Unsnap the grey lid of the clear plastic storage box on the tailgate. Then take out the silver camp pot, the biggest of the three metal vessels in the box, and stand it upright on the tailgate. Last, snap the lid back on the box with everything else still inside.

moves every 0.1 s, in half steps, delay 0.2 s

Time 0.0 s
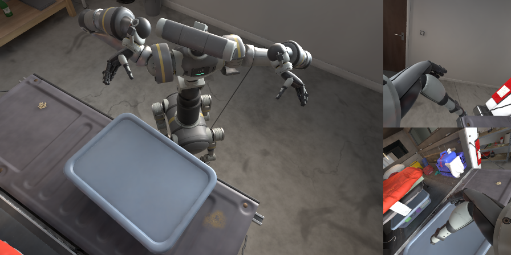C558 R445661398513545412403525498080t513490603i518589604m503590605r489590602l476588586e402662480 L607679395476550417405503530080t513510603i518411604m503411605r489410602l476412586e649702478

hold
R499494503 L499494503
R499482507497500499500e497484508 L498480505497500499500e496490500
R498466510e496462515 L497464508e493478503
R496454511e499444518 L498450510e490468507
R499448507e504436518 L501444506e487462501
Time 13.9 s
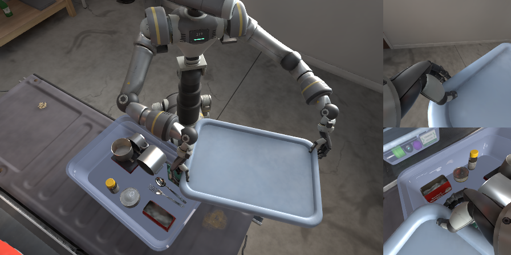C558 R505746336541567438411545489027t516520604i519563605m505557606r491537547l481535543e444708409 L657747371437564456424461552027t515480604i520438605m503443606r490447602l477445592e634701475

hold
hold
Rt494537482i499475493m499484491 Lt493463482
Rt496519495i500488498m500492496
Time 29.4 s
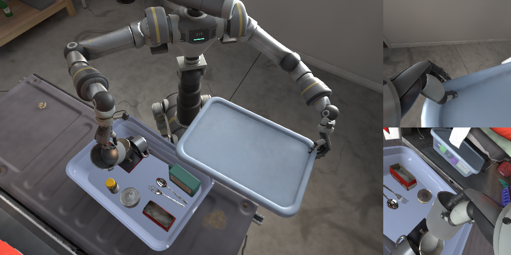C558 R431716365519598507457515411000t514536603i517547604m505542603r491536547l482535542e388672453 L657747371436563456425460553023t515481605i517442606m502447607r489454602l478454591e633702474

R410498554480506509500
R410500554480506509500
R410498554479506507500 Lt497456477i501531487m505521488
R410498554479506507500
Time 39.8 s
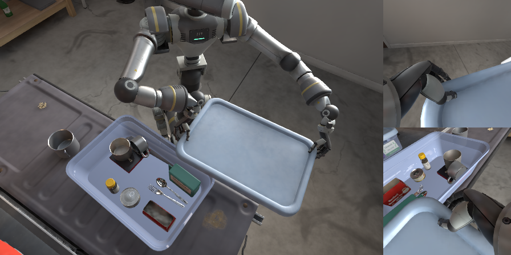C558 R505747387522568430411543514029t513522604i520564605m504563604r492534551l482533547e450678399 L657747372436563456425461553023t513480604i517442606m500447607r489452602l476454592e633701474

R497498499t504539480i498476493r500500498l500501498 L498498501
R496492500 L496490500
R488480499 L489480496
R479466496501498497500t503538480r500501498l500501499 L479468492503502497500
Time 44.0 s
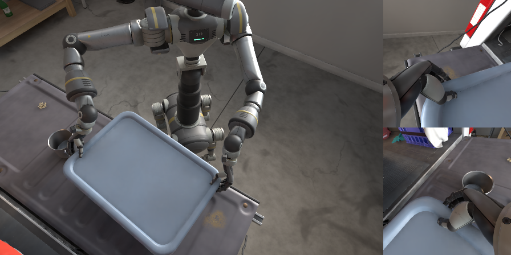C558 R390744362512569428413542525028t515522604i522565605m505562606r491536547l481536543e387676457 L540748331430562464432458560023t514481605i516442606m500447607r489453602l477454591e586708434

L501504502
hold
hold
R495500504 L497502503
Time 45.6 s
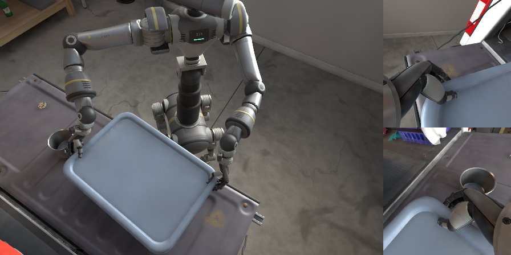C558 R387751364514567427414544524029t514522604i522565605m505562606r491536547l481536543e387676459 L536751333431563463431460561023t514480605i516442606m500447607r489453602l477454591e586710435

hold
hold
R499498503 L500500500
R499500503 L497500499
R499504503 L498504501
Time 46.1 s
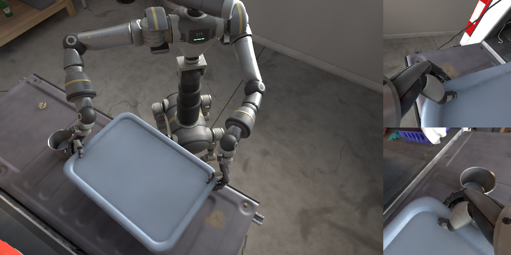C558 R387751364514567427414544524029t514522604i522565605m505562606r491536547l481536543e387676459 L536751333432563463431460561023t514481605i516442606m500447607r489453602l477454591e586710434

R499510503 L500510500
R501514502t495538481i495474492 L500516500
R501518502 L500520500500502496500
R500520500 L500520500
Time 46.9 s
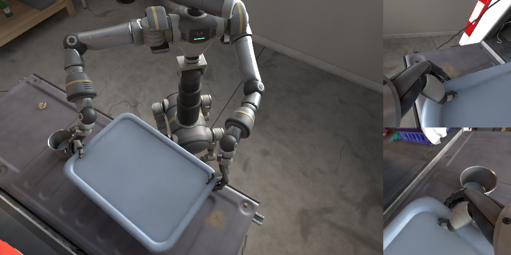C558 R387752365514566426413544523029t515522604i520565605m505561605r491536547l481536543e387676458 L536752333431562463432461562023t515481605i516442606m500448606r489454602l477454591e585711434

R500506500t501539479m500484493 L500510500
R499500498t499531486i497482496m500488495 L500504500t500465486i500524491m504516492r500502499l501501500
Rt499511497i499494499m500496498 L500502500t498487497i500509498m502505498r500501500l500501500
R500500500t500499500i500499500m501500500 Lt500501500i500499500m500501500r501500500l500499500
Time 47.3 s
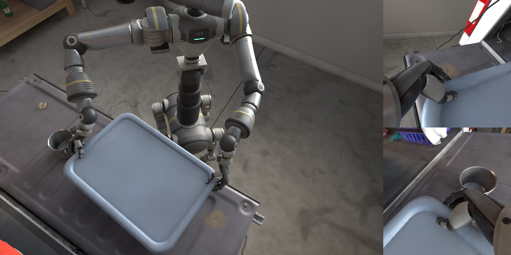C558 R387752365514567427413543524027t517522604i522565605m504559605r491536547l481536543e387676458 L536752333431563463432461562023t515481605i516442606m500448606r489454602l477454591e585711434

Ri500501500m501500500 Lm500500499r500499500
Rt500499500m500500499 Li499499500m500500499l500498500
R500500500i500501500m500500499 Lt499500500m500499500r500499500l500498500
Rt500498500i500502500m500502499 Lt499502500i500498500m500497500r500497500l500496500
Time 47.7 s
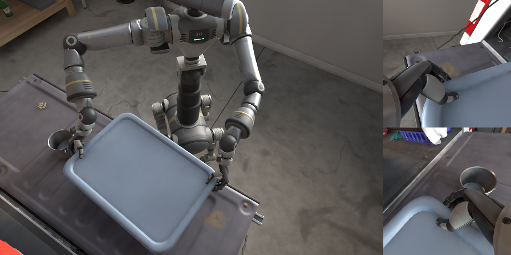C558 R387752365515567427413544523032t517519604i522567605m504561605r491536547l481536543e387676458 L536752333432564464431462561027t516483605i517440606m500446607r489453602l477453591e585710434

Rt499492500i499507500m501506500r500500501l500499502 Lt498504500i500495499m500492499r500491500l500491500
Rt497486500i498511500m501511500r501497503 Lt497506499i501492498m501488497r500485500l500486501
Rt496490500i498508500m501511500r500498505l501498504 Lt497508499i501492499m502487498r501488500l499486501
Ri499502500m501505500r500499503l501497504 Lt498508500i501492500m503490500r501486500l499484500
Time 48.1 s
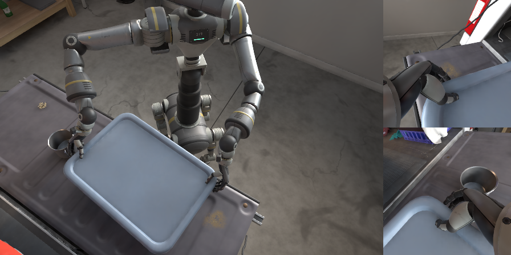C558 R387752365515567427413544523046t516512604i521574605m505567605r491535548l481535544e387676459 L536752333432564464431462561037t514487605i517436606m500439605r489444602l476444592e585710434

Ri499498500r500500503l501499504 L500500500t499506500i501494500m503492500r500488500l501487500
Rt499500500i500497500m500498500r500501505l500500503 Lt500503500m502496500
R501502497500502500500i500497500r500501506 Li500499500m501498500r500495500
Rt499499500m500501500r500501506 Ll500499500
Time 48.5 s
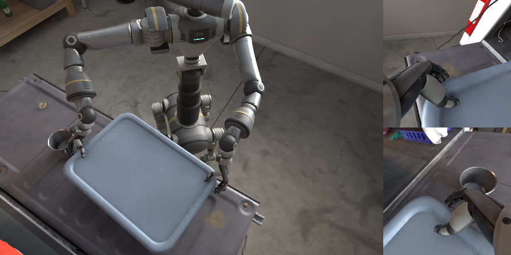C558 R387752365515567428413544523054t513507604i520575605m506572605r492534551l482533548e387676459 L536752333432564464431462561054t512494604i518427605m503428605r489429602l476426592e585710434

R499498498i500498500m500501500r500500505 L503500497i500499500m500499500r500498500l500499500
R497490499i500499500r500499505l501500501 L506496495m500499500
R496468500t500497500i500502500m500503500r500499505 L507482492t500503500i500497500m500497500r500497500l500497499
R496444506t500499500i500501500m500501500r500499502 L508466494t500501500i500499500m500499500r500499500l500499500
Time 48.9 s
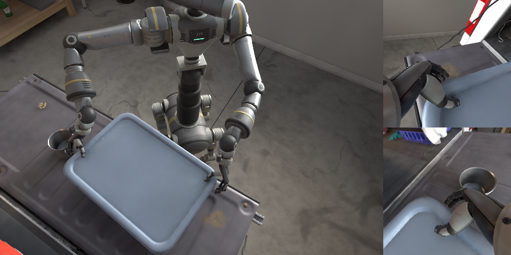C558 R386751365515567428413544523054t512506604i520573605m505572605r492535557l482533550e386676459 L537752332432564464431462561055t513495604i518427605m503427605r489426602l477425592e585710434

R500426515t500496500i500504500m500504500r500500499 L504444500t500504500i500496500m500496500r500496500l500496499e512484497
R503418527t500500501i500500501m500501500r500500496 L501430506t500501500i500499500m500499500r500499500l500499500
R508422542t500496500i500503500m500503500r500500497 L496426521t500504500i500496500m500496500r500496500l500497499
R511434554t500499500i499500500m500501500e495514566 L492430536t500501500i500499500m500499500r500499500l500499500
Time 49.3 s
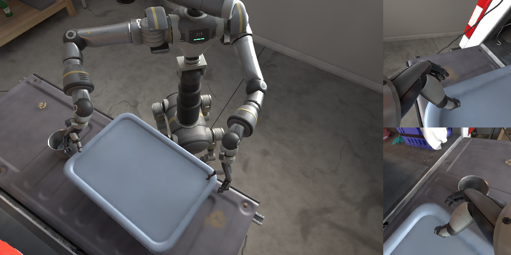C558 R386736368514567427413544523060t512503604i520576605m505576605r492534558l482533550e385676468 L538741332432564464431462561061t513498604i518423605m503424605r489423602l477423591e588706433

R509452544t500496500i500504500m500504500 L490438546t500504500i500497500m500496500r500496500l500496499
R504470529t500496500m500504500 L490450546t500501500i500499500m500499500r500499500l500499500
R501488513i500503500 L492468532t500504500i500497500m500497500r500497500l500497499
L495480518m500498500
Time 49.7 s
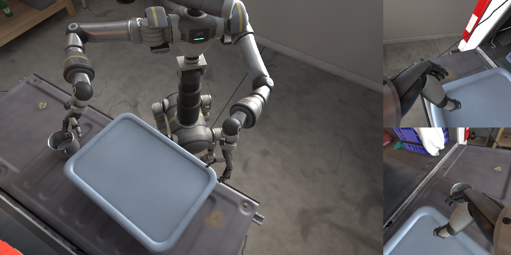C558 R388725377514567427413544523066t512500604i520579605m505579605r492534556l482533550e384678479 L536727341433564463431462561067t513501604i518421605m503421605r489420602l477420590e595704435

L498490510
hold
hold
hold
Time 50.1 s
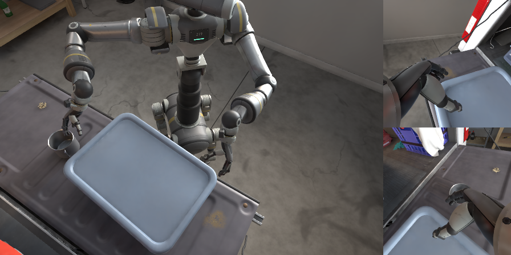C558 R388725378514567427413544523069t512498604i520580605m505580605r492534556l482533550e384678480 L535724344432564464431462561072t512503604i518419605m503419605r489418602l477419589e597703436

hold
hold
hold
hold
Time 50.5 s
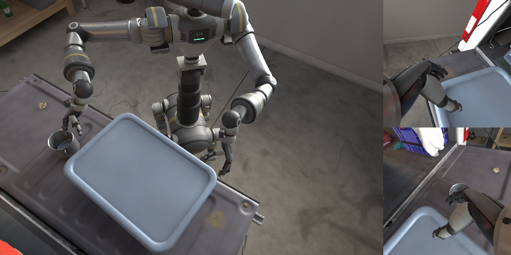C558 R388725378514567427413544523069t512498604i520580605m505580605r492534556l482533550e384678480 L535725344432564464431462561072t512503604i518419605m503419605r489418602l477419589e597703436

hold
hold
hold
hold
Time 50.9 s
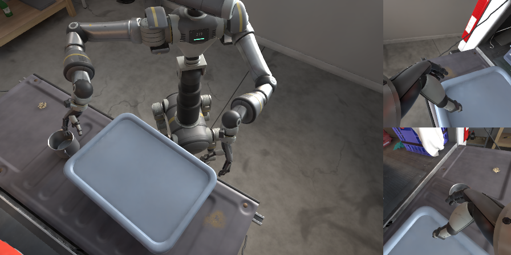C558 R388725378514567427413544523069t512498604i520580605m505580605r492534556l482533550e384678480 L535725344432564464431462561072t512503604i518419605m503419605r489418602l477419589e597703436

done
